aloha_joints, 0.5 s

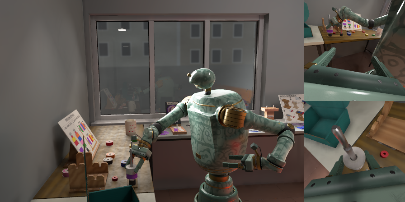R joints 70 1 -69 80 47 -77 -116, 612 116 908, 63 37 -68, 51 -86 0, 59. L joints -66 5 50 137 164 -93 103, 148 285 943, 62 -77 -15, -78 -63 -4, 110. Torso joints 275. Base. Camera 875 1219 1419, -32 -94 -14, -94 33 -2
[-1.157, 0.091, 0.881, 2.383, 2.856, -1.618, 1.794, 1.00, 1.216, 0.016, -1.196, 1.396, 0.824, -1.351, -2.026, 0.54, 0.275, 0.000, 0.000, 0.000]

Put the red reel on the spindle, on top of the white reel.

[-1.157, 0.091, 0.881, 2.383, 2.856, -1.618, 1.794, 1.00, 1.214, 0.024, -1.193, 1.421, 0.831, -1.372, -2.014, 0.72, 0.275, 0.000, 0.000, 0.000]
